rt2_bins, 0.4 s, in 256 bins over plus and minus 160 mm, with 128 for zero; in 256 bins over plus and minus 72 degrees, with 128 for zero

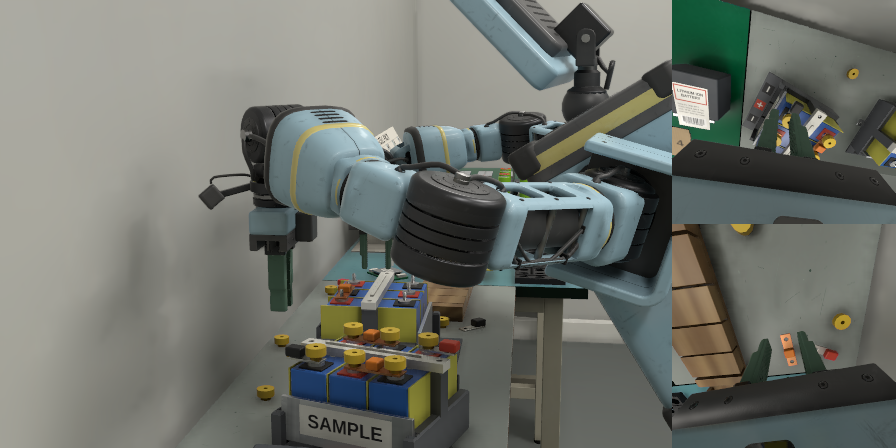R 596 -354 72, 0 1 -100, 96 27 0, 38. L 456 404 203, 0 0 -100, 18 -98 0, 16. Base. Camera -34 1432 511, 37 -91 -18, -93 -37 -2

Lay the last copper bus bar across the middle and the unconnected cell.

0 136 94 112 129 127 129 168 128 128 128 128 128 128 218 128 128 128
